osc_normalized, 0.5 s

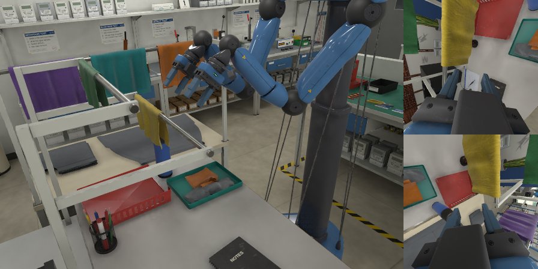R 578 -225 487, 68 0 -73, 73 1 68, 52. L 575 -47 487, 69 0 -73, -73 -1 -69, 53. Base. Camera 1033 823 834, -43 -78 -45, -86 50 -5

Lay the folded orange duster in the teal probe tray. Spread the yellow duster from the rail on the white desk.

[0.209, 0.024, 0.217, 0.005, 0.069, -0.001, -0.21, 0.209, 0.061, 0.217, 0.006, 0.065, 0.000, -0.20, 0.000, 0.000, 0.000]
